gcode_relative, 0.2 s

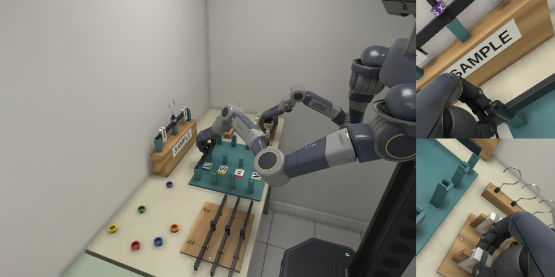R 431 -294 68, 0 1 -100, 100 1 0, 17, tips 15 31 125, 23 63 126, 6 63 126, -10 40 66, -21 40 59. L 655 -6 83, 2 -4 -100, -100 -2 -2, 4, tips 15 -37 124, 24 -55 125, 6 -56 125, -10 -43 56, -22 -42 51. Base. Camera 309 826 698, 32 -79 -52, -93 -36 -3

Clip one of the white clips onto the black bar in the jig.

T1 G91 G1 X0.0 Y0.0 Z0.0 A0.0 B0.0 C0.0 S0.6
T1 M100 (thumb) 0.0 1.5 0.0
T1 M100 (middle) 0.0 -0.1 -0.5
T2 G91 G1 X0.0 Y1.2 Z-3.9 A-1.0 B0.0 C0.0 S0.0
T2 M100 (thumb) -1.6 14.5 5.6
T2 M100 (index) 1.8 -9.1 3.5
T2 M100 (middle) 0.4 -7.8 3.2
